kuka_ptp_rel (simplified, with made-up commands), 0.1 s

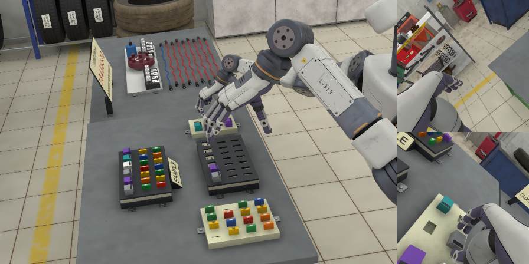R joints 33 56 0 47 70 -67 -45, 549 -673 905, 0 0 -100, 99 11 0, 36, tips 15 21 124, 24 73 126, 6 72 125, -10 40 66, -21 39 60. L joints 129 58 -82 96 92 -99 39, 501 303 1366, 0 0 -100, -100 0 0, 96, tips 15 12 123, 21 -106 124, 4 -106 125, -13 -107 122, -28 -104 102. Torso joints 735. Base. Camera 563 1287 1922, 2 -87 -49, -100 2 -8

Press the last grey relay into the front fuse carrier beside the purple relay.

R: PTP_REL {A1 -0.06, A2 0.00, A3 0.04, A4 -0.02, A5 0.04, A6 0.03, A7 -0.05}
R: GRIP(36.2)
